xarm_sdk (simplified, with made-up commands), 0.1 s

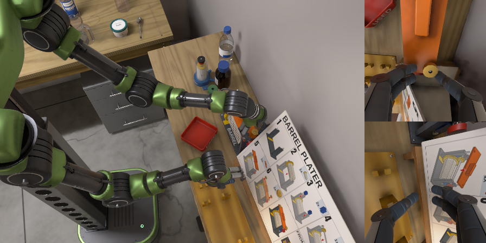R 647 -175 121, 63 12 -77, 75 14 64, 23, tips 0 -21 145, 12 20 146, -12 19 147. L 741 -20 166, 6 -12 -99, 98 20 3, 32, tips 0 26 146, 12 -23 146, -12 -24 147. Base. Camera 492 -590 1356, -2 49 -87, 99 -9 -7
right.set_servo_cartesian([647.0, -174.8, 121.5, 140.0, -0.3, 100.7])
right.set_gripper_position(155)
right.move_thumb(0.0, -20.8, 145.3)
right.move_index(11.5, 19.6, 146.5)
right.move_middle(-11.5, 19.2, 146.6)
left.set_servo_cartesian([740.6, -19.9, 166.1, 178.2, 7.5, 101.1])
left.set_gripper_position(217)
left.move_thumb(0.0, 26.0, 145.9)
left.move_index(11.5, -23.2, 146.5)
left.move_middle(-11.5, -23.5, 146.7)
base.move(0.0, 0.0, 0.0)

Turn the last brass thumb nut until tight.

right.set_servo_cartesian([646.3, -175.2, 121.9, 139.9, -0.3, 100.7])
right.set_gripper_position(157)
right.move_thumb(0.0, -21.4, 145.8)
right.move_index(11.5, 20.1, 147.0)
right.move_middle(-11.5, 19.2, 146.5)
left.set_servo_cartesian([761.5, -16.1, 166.2, 178.3, 7.6, 101.1])
left.set_gripper_position(202)
left.move_thumb(0.0, 24.2, 145.6)
left.move_index(11.5, -22.8, 146.7)
left.move_middle(-11.5, -22.9, 146.6)
base.move(0.1, 0.2, 0.0)
